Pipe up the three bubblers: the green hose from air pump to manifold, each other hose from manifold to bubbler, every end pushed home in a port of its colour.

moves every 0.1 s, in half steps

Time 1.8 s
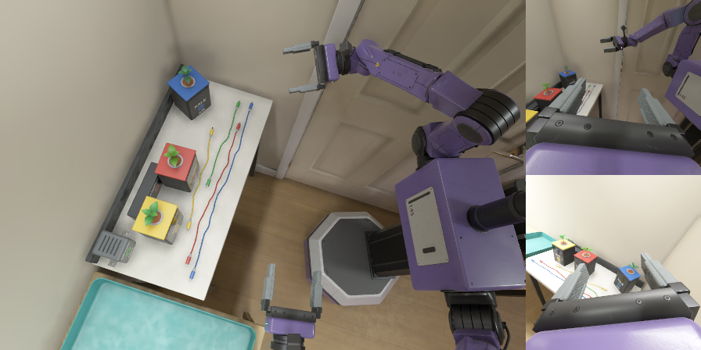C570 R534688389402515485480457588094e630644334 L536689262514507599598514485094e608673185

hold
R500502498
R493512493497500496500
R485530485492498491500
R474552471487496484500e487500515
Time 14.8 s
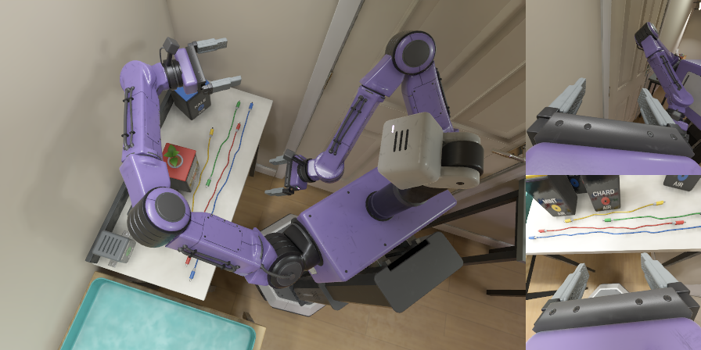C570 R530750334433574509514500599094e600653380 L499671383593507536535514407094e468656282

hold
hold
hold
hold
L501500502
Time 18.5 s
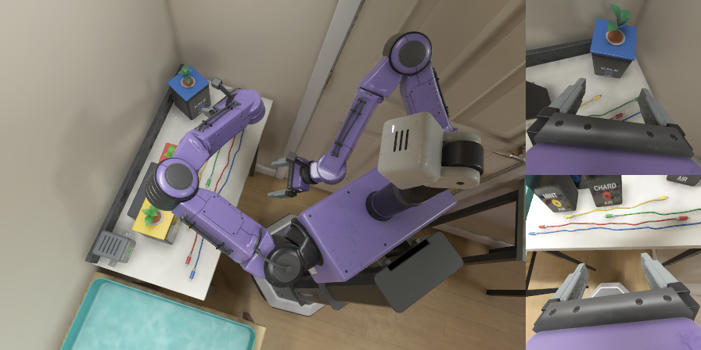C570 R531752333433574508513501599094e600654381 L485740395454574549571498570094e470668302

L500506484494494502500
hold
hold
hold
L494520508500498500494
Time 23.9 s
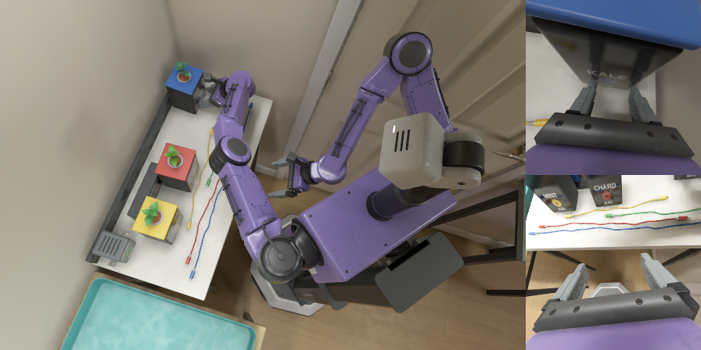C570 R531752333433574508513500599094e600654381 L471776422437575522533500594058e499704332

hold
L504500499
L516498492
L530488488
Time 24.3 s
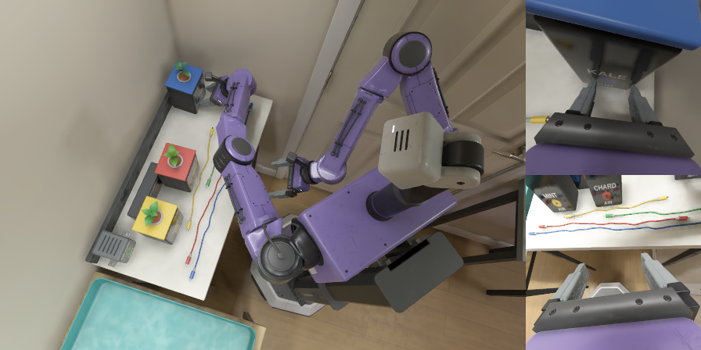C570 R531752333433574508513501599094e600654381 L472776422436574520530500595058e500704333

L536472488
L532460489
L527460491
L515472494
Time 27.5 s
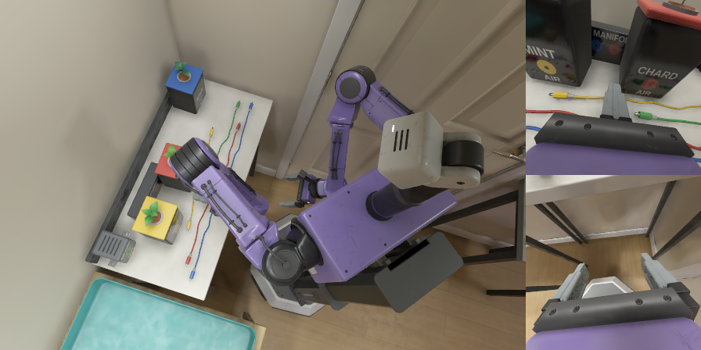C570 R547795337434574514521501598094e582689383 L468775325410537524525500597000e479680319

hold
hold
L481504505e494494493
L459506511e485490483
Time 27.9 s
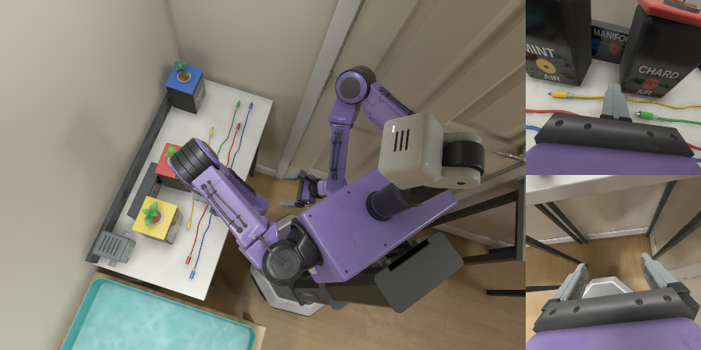C570 R547795337434574514521501598094e582689383 L467776325410537524525500597000e479680319

L446506514
L443504513
L446502514
L447500512
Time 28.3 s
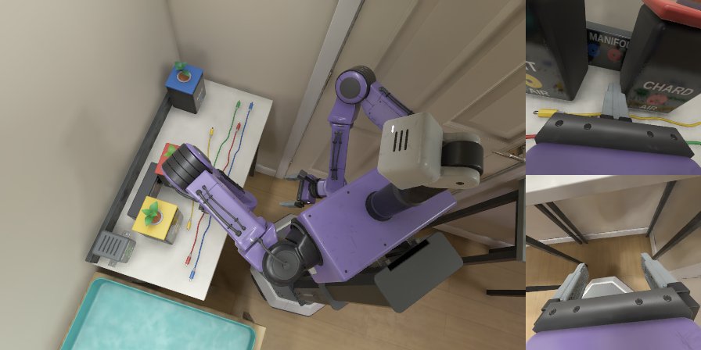C570 R547795337434574514521501598094e583689383 L457777327410537524525500597000e475679314

L448500514
L452500513499502498500
L464500513499510498500
L481500515500518500500
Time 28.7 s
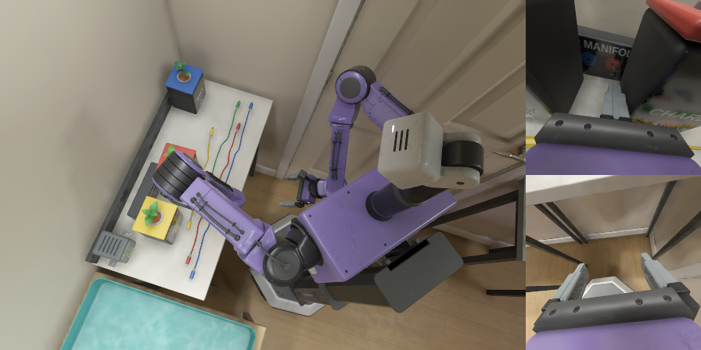C570 R547795337434574514521501598094e583689383 L449777330411538525527500596000e471677309

L494498516500518500500
L503498518500514500500
L508498525500504500500
L512498532500494500500
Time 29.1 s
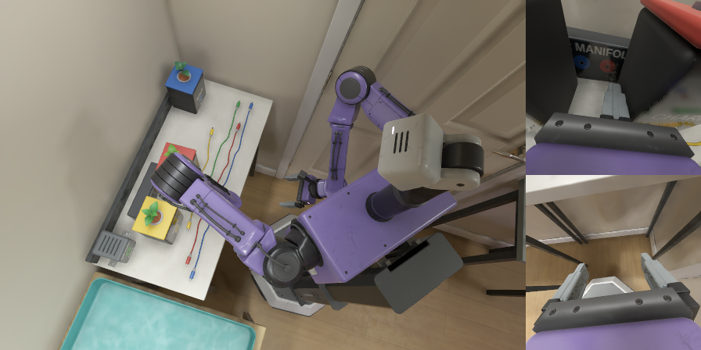C570 R547794336434574514521500598094e582689383 L448777331413538532534500594000e471676308

L516500537500488500500
L515500544500488500500
L513500550
L510500553
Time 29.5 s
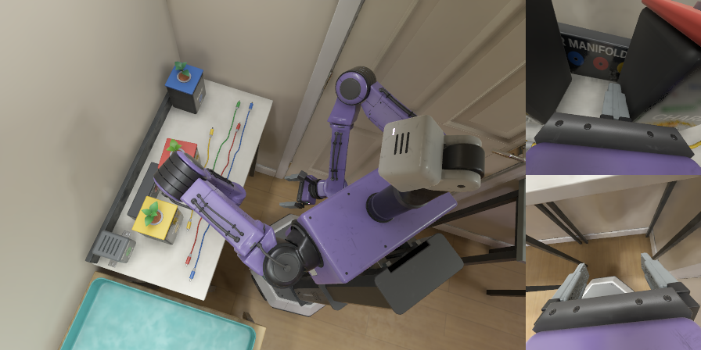C570 R547794336434574514521500598094e582689383 L450777336411538526528499596000e472677310

R501502504 L507500552498500501500
L507500552
L509500551
L508500554
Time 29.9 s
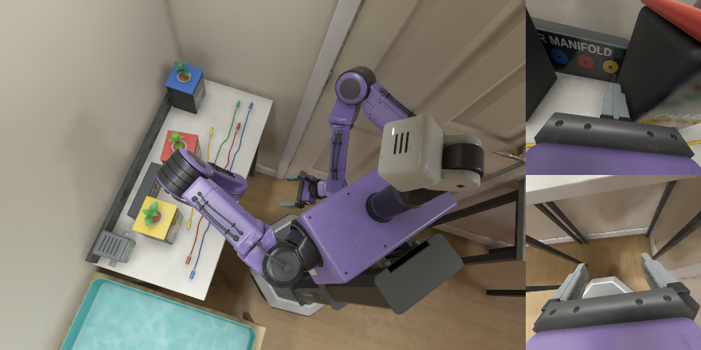C570 R547795336434574514521500598094e583689383 L451777343411538525527500596000e473679312

L509500549
L507500552
L507500550
L510500553
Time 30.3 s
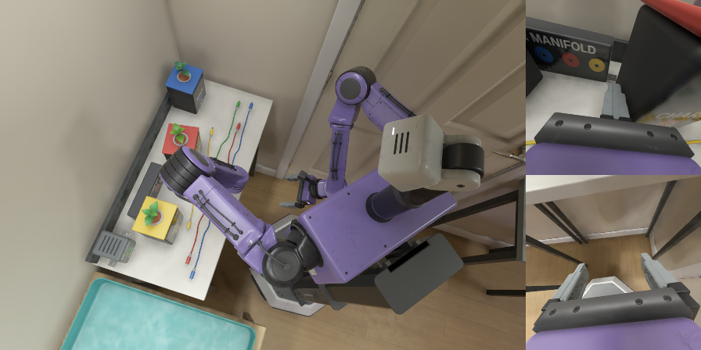C570 R547795336434574514521500598094e583689383 L452777349411538525527500596000e475680314

L509498551
R501500502 L510498553500502500500e515504517
L509498551
L511500551
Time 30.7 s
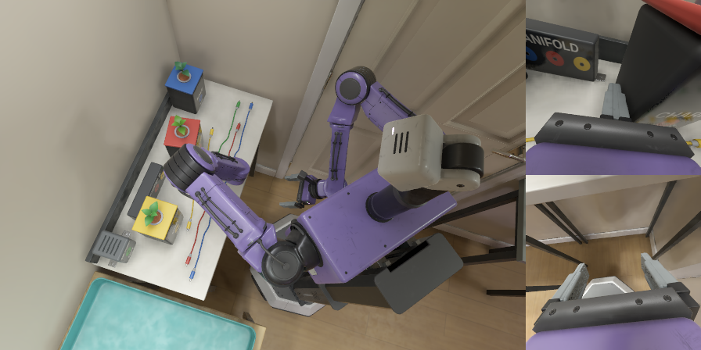C570 R547795336434574514521500598094e582689383 L453777356411537525527500596000e477681316

L511500551
L511500551
L511498551
L511498551
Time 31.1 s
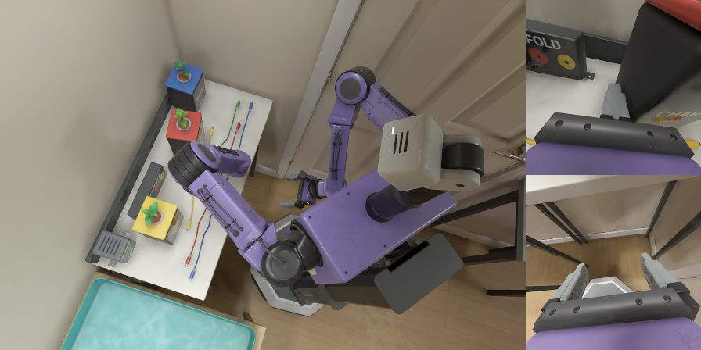C570 R547795336434574514521500598094e582689383 L454777363411538524526500596000e478683318

L511498551
L509500551
L507498550500508500500
L504498548500512500500
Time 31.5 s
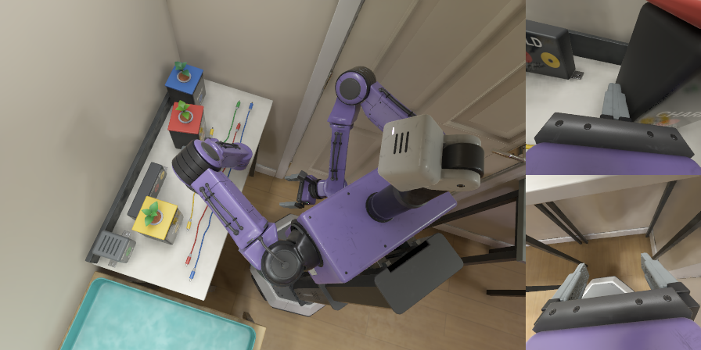C570 R547795336434574514521500598094e582689383 L455777369411537525527500596000e480684320

L502498547500518500500
L501500545500520500500
L502500539500522500500
L503498534500520500500
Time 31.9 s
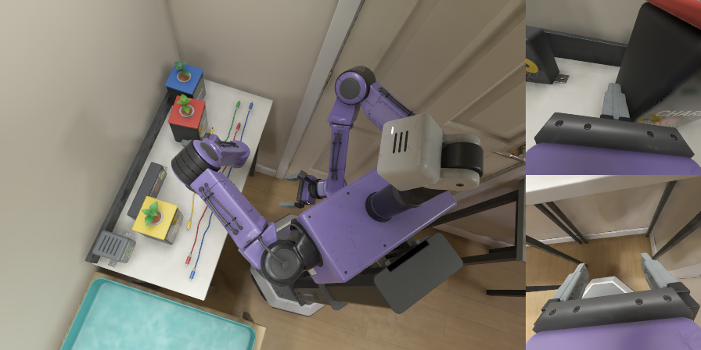C570 R547795336434574514521500598094e582689383 L454777375414537533536500593000e479685320

L503498526500514500500
L504496515
L503494495
L504490476
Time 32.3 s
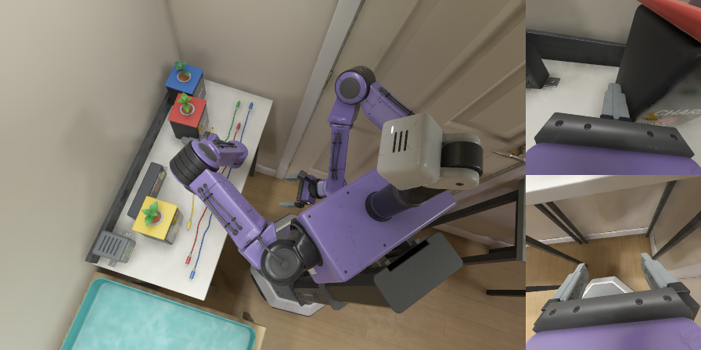C570 R547795336434574514521501598094e583689383 L454777377416538538541500591000e479684319

L521480463
L541470460
L558460462
R500500500 L563456465
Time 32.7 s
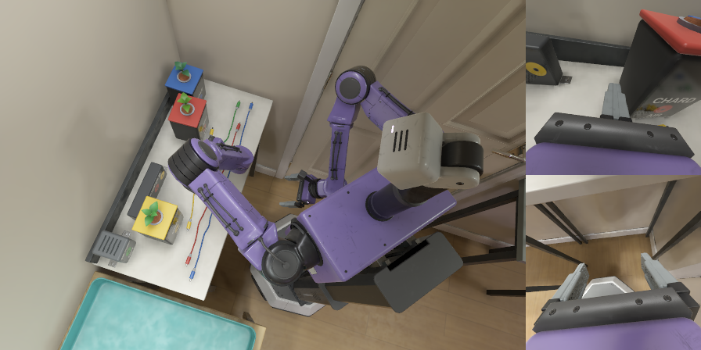C570 R547795336434574514521501598094e583689383 L460772371416538539542500591000e479678318

L559460472
L546470478e523468508
L528482487
L511492493
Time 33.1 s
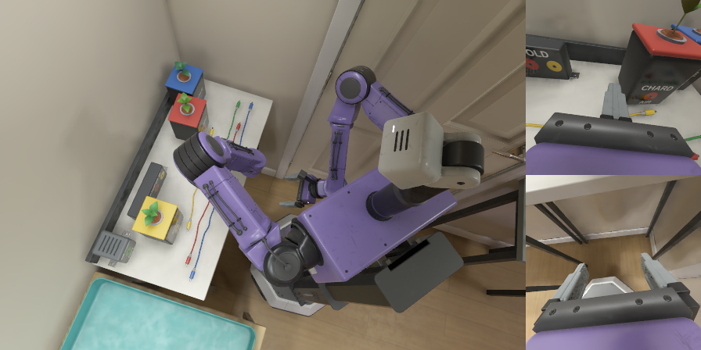C570 R547795337434574514521501598094e582689383 L468766367416538539542500591000e483673319

hold
hold
L519494508496498493532
L539490517494494485540
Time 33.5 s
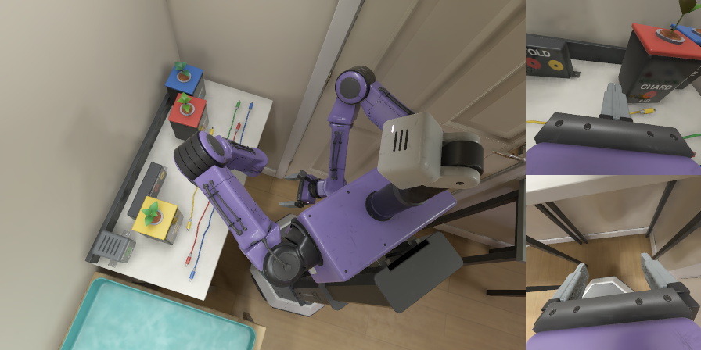C570 R547795337434574514521501598094e582689383 L470766367416540538541500591015e483672319

L565482527489490474540
L577480534488486468527
L570486546486484462500
L553498559486484460500
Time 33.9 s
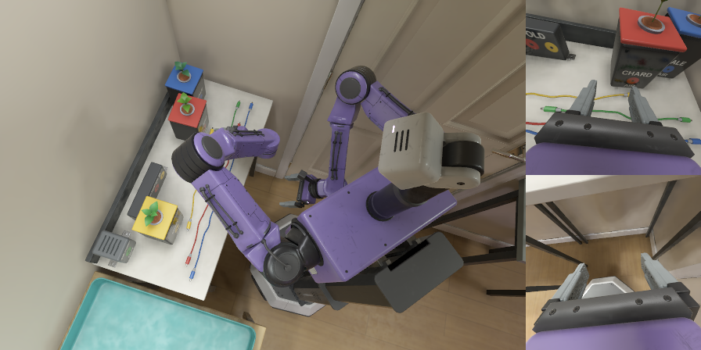C570 R547795336434574514521501598094e582689383 L482763373423558527533500594058e482671318

L524514570488484462500
L501528574488486464500
L483544560493490473500
L474552542
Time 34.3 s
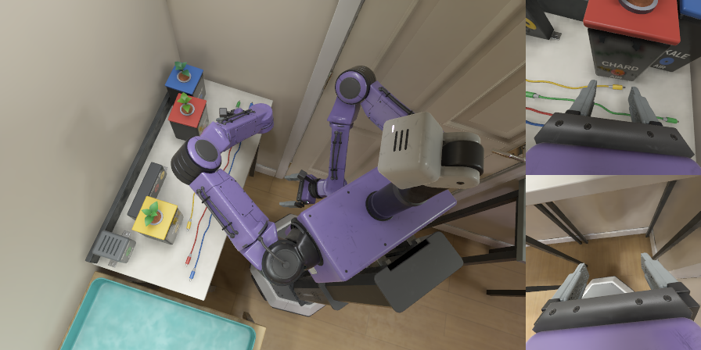C570 R547795337434574514521501598094e582689383 L483768385434574517525501597058e480679319

L473554522
L476548510
L485532504
L492514500500500500500
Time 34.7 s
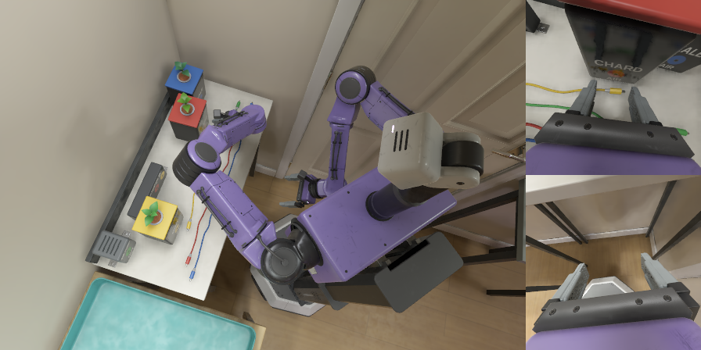C570 R547795337434574514521501598094e582689383 L479776387435574517525500597058e479685320

L498504501
hold
hold
L490498503
L482498503
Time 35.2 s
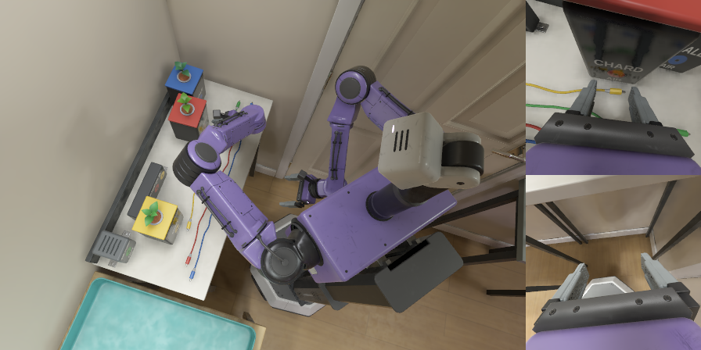C570 R547795337434574514521501598094e582689383 L479776387435574516525500597058e479686320

L474498505502502499500
L472500505502504499500
L470500504500508500500
L470500504500512500500
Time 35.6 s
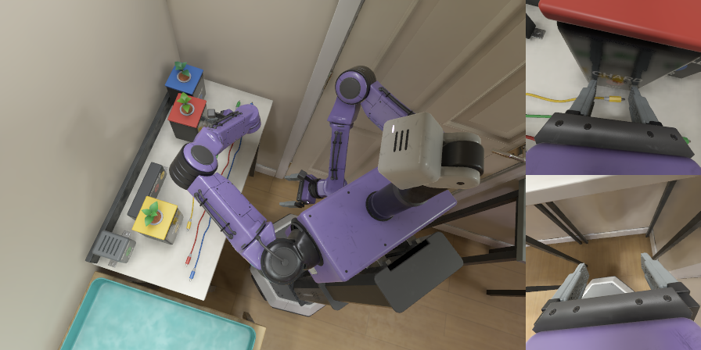C570 R547795336434574514521501598094e582689383 L475776388436575518527500596058e477686318

L460498506500512500500
L453500510500510500500
L448502514
L446504516
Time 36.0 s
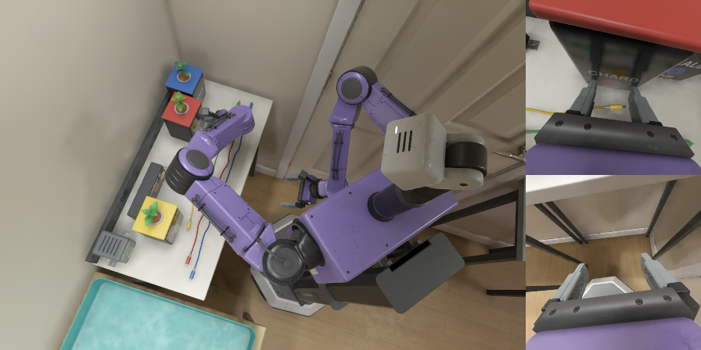C570 R548795336434574514521501598094e583689383 L470775389438575522533500594058e474686315

L455502516501498502500
L458500515
L466500513502496501500
L468500512502494501500
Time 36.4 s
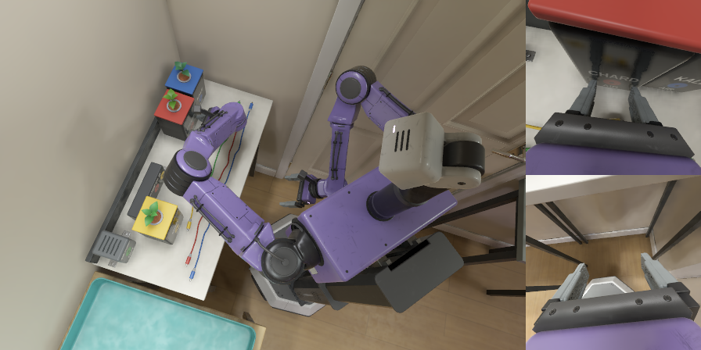C570 R547795336434574514521501598094e582689383 L464776391437575521532500595058e474687315

L477502508
L485500506
L500502500
L517498494
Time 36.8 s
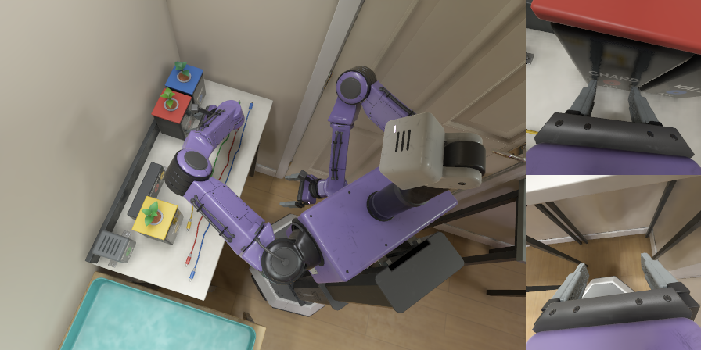C570 R547795336434574514521501598094e582689383 L462776392436574520530500595058e474688315

L530484488
L538466488
L532458489
L525462493
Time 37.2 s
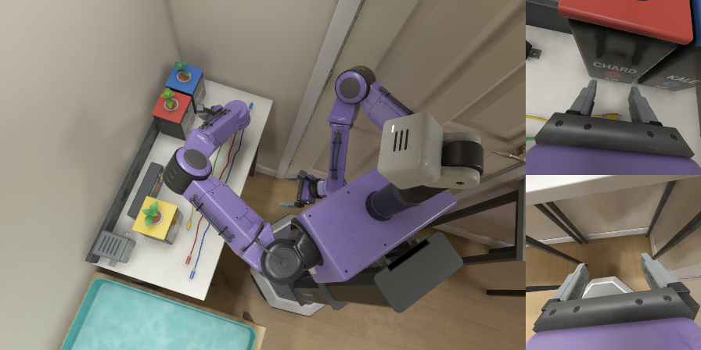C570 R547795336434574514521501598094e582689383 L467771390436574521530499595058e474684315

L512476497
hold
hold
hold
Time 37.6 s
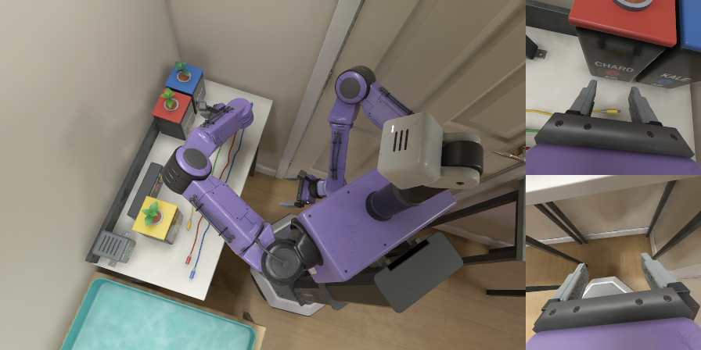C570 R547795337434574514521501598094e582689383 L469768390436574520530500595058e475682315

hold
Le490518492
Le477542481
Le471560477
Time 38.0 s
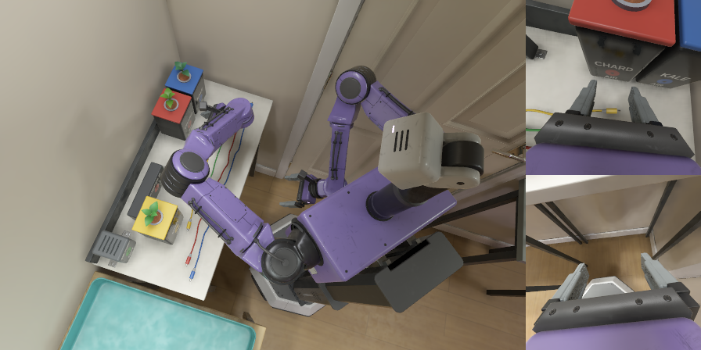C570 R547795337434574514521501598094e583689383 L469768390436574520530500595058e473685313

Le473568476
Re500500500 Le477572475
Le481570474
L499500498e489554482
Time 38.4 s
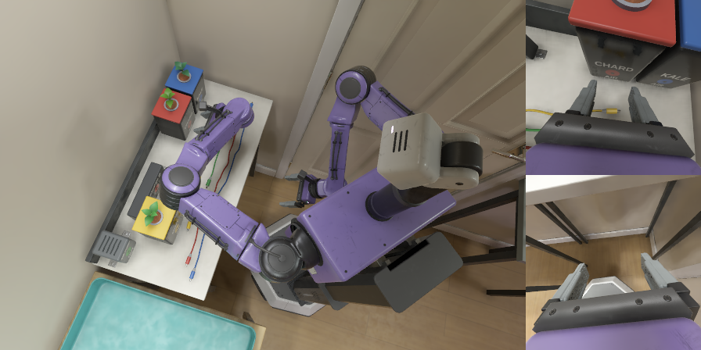C570 R547795337434574514521501598094e583689383 L469768390436574520530500595058e469697309

hold
L500500500500500500500
hold
hold
L502480501500508500500
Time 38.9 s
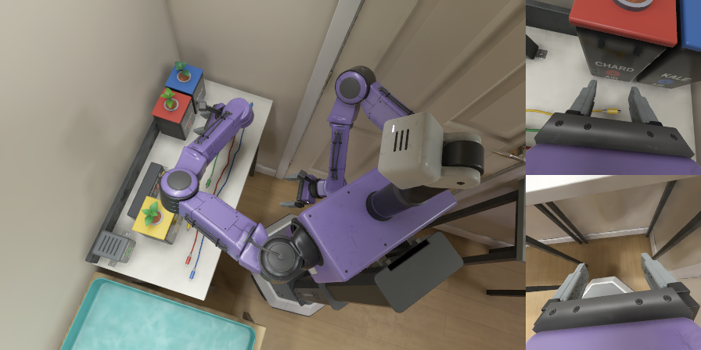C570 R547795337434574514521501598094e582689383 L469768390436574520530500595058e468700308

L503458503500518500500
L503430503500530500500
L502414506500538500500
L503404505500542500500
